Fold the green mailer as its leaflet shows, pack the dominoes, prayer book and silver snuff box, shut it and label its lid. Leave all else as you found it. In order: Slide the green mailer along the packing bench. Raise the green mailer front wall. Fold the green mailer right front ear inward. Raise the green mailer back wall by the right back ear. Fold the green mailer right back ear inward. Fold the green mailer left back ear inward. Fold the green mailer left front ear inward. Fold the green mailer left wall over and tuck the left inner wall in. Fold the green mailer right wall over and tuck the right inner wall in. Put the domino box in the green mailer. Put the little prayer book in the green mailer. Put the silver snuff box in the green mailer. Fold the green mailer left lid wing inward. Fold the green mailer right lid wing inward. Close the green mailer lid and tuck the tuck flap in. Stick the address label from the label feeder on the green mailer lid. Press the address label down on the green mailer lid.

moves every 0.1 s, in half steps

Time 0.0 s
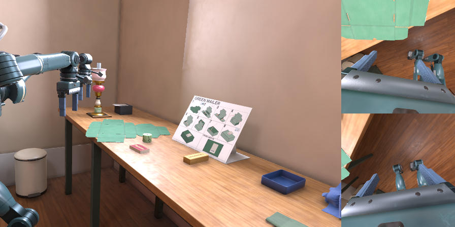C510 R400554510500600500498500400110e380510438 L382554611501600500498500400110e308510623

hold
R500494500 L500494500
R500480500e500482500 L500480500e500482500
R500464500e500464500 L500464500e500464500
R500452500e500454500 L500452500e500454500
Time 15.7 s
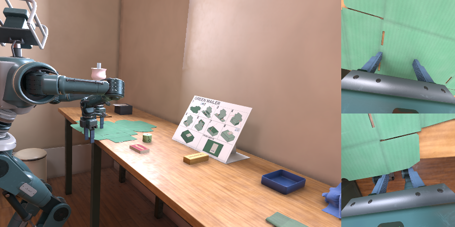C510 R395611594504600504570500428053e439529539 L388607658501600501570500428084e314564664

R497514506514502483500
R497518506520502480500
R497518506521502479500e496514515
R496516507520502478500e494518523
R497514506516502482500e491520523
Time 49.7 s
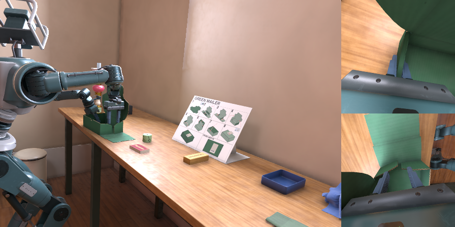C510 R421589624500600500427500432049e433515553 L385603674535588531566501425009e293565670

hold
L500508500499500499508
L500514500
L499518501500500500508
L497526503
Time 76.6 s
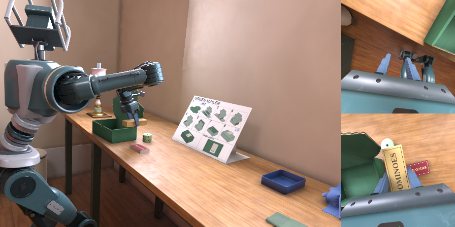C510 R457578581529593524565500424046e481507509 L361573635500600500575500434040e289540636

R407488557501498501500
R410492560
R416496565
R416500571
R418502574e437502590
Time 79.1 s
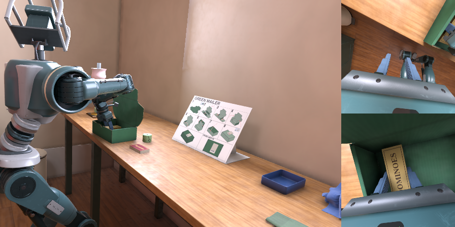C510 R417604627528593524566500425046e446525560 L361573635500600500575500434040e289540636

R500516500
R500508500
R501504499500502500500
hold
hold
R500500500500500500500
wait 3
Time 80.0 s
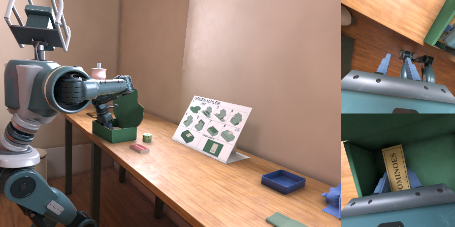C510 R417605627528593525565500424046e445526560 L361573635500600500575500434040e289540636

R500500500500500500540
hold
hold
hold
hold
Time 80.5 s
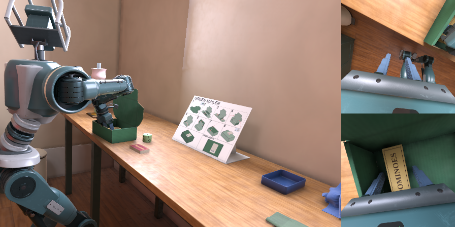C510 R417605627528593525565500424080e445526560 L361573635500600500575500434040e289540636

hold
hold
R500490500
R500478500
R501454496
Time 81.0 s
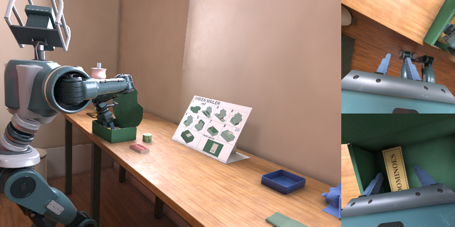C510 R417602627528593525565500424086e446525560 L361573635500600500575500434040e289540636

R502432490
R505416479
R509414466
R516430445
R524450427
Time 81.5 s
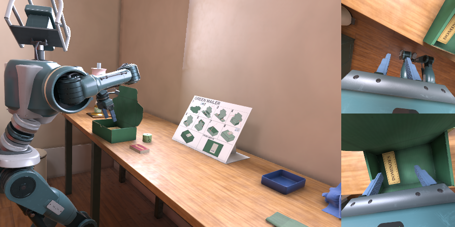C510 R419582617528593525566501425086e453512553 L361573635500600500575500434040e289540636

R534472420500512503500
R542486423498528507500
R555496427500542511500
R563500430500552514500
R565504434498556516500
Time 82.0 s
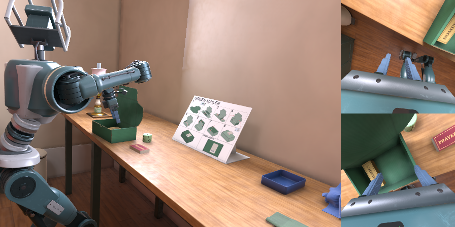C510 R432579597526595517537506407086e467508538 L361573635500600500575500434040e289540636

R562504440500556517500
R562504443500556517500
R560502444500558514500e538504433
R560502444500558514500e532502433
R559502446500556514500
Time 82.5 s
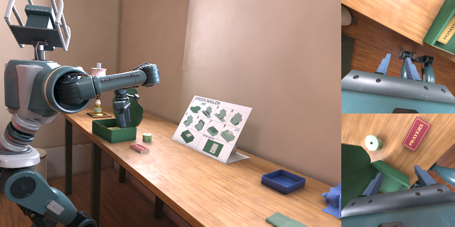C510 R448580582518598505485508401086e478510520 L361573635501600500575500434040e289540636

R560504444500556517500
R559504446500556517500
R559506446501556516500
R557510447500556514500
R549522455498548513500
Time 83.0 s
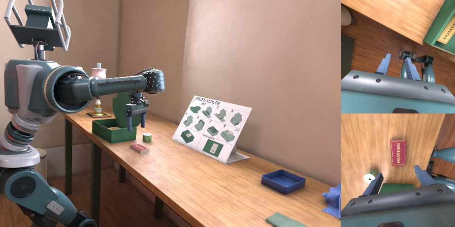C510 R462581569505600501441503419086e485514499 L361573635500600500575500434040e289540636

R539534465500538511500
R524552479500522506500e505520473
R511568492e503522500
R503568497e503524509
R500556500500500500500e503524506
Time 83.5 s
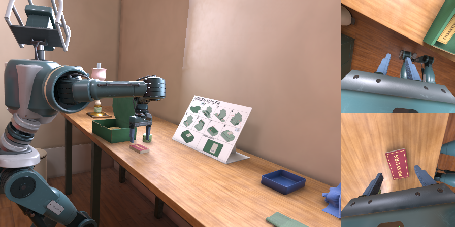C510 R468597564500600500427500431086e486521494 L361573635500600500575500434040e289540636

R500532500e501514504
R500512500e500504503
hold
hold
hold
hold
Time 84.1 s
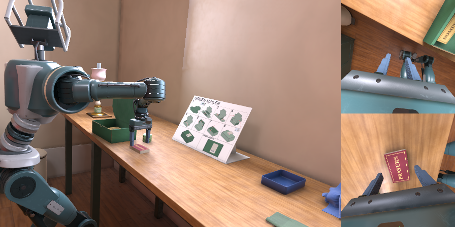C510 R468600564500600500427500431086e486522495 L361573635500600500575500434040e289540636

R499512496
R499524493500502500500
R500532494
R500530497
R500520500
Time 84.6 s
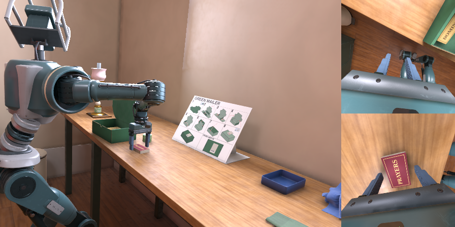C510 R468605563500600500427500432086e486525495 L361573635500600500575500434040e289540636

hold
hold
hold
R499500499500500500464
hold
hold
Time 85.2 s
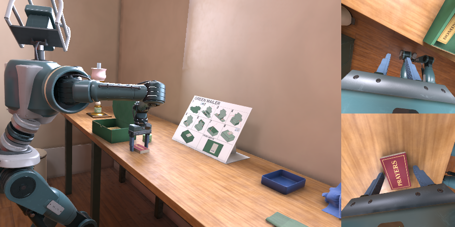C510 R468606563500600500427500432075e486526495 L361573635500600500575500434040e289540636

hold
hold
hold
hold
hold
R500490500
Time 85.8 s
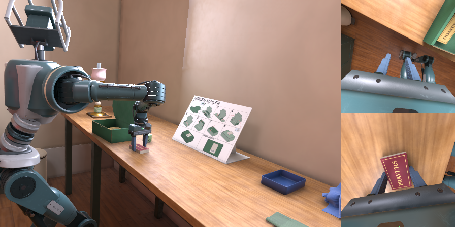C510 R468606563500600500427500432057e486526495 L361573635500600500575500434040e289540636

R500472500
R501452501
R500436503
R494434506500496500500
R486444511500486500500
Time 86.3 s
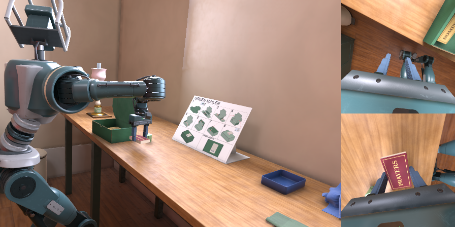C510 R468594563500600500427500431057e486521493 L361573635500600500575500434040e289540636

R477454517500474500500e495474521
R469462525500466500500
R464470529500464500500
R463478531500464500500
R463482531500464500500
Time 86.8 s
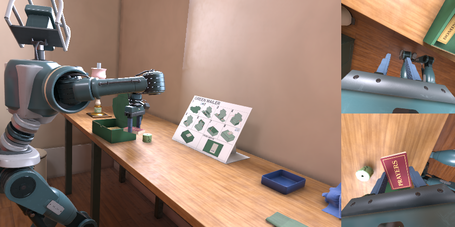C510 R459584570500600500453500412057e485516501 L361573635500600500575500434040e289540636

R466484531500462500500
R464486532500462500500
R464488532501462501500
R466488533501464501500
R467490535500464500500
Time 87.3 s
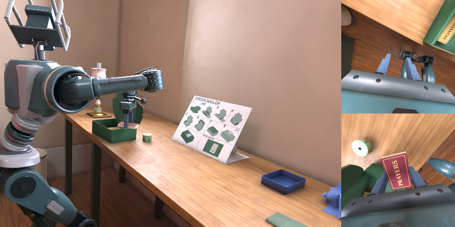C510 R449580579500600500486500401057e482515511 L361573635500600500575500434040e289540636

R467492535500464500500
R466492536500464500500e482492545
R467492535500464500500e481492544
R466492536500462500500e480494545
R467492538500462500500
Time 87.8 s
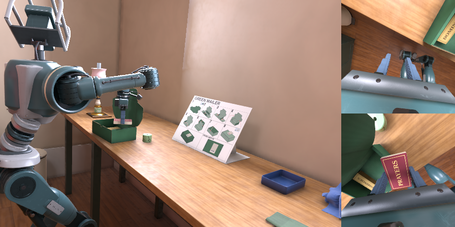C510 R440578589500600500520500402057e478513524 L361573635500600500575500434040e289540636

R464490541501464501500
R461492541501464501500
R463492539500464500500
R466494536500464500500
R468496531500462500500
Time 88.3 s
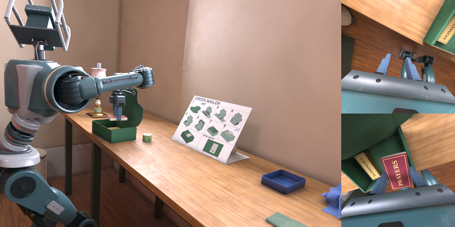C510 R432576598500600500549500413057e471514535 L361573635500600500575500434040e289540636

R473498524501466499500
R477500520501474499500
R486500514500484500500
R493500507
hold
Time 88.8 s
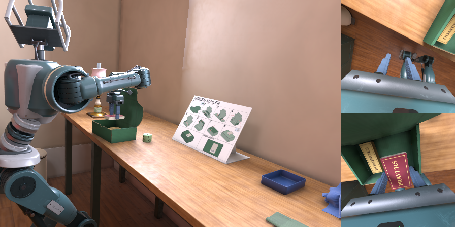C510 R426576603500600500565500424057e467514541 L361573635500600500575500434040e289540636

hold
hold
R515508513
R528518526
R534536532
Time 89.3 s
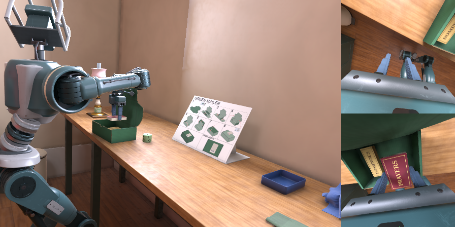C510 R430579606500600500565500424057e467516541 L361573635500600500575500434040e289540636

R531552532
R521568521
R510574510
R507572504
R507562504
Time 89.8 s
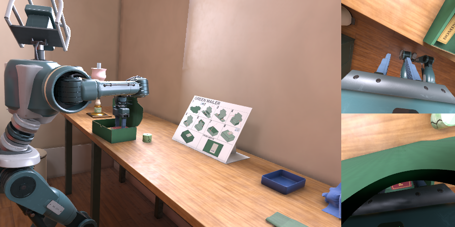C510 R435597610500600500565500424057e466526544 L361573635500600500575500434040e289540636

R504548504
R501538501
R500528500
R500518500
hold
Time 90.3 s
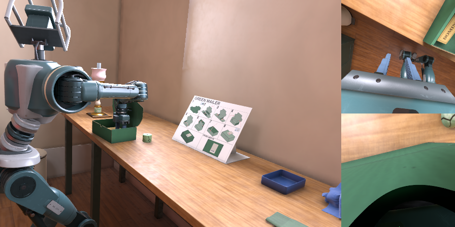C510 R435605611500600500565500424057e465531545 L361573635500600500575500434040e289540636

R500502500
hold
hold
R500500500500500500512
hold
hold
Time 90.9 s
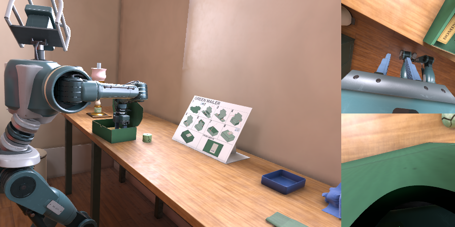C510 R435605611500600500565500424069e465531545 L361573635500600500575500434040e289540636

hold
R500492500
R500478500
R500458500
R500436500e503462497
R501416499e504450493
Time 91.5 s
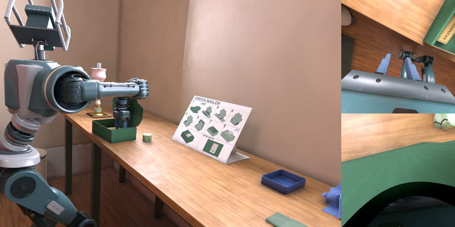C510 R435597611500600500565500424069e466526544 L361573635500600500575500434040e289540636

R504406496e506448489
R514418480e514456478
R532444461501504499500
R549472438503506494500
R560490424503506494500
